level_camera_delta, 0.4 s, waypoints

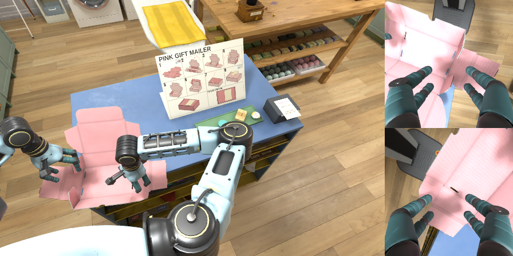R -198 751 271, -11 99 -4, -69 -5 72, 59, tips 18 -38 131, 19 37 131, -19 37 131, -19 -38 131. L -430 694 285, 15 99 -8, -88 10 -47, 60, tips 18 38 132, 19 -38 131, -19 -38 131, -19 38 131. Base. Camera 1627, 2 83 56, 100 -2 0

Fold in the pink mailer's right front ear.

R540492471493569506499t500500500i500500500m500500500r500500500 L554538508512540516501t500499499i500500500m500500500r500500500
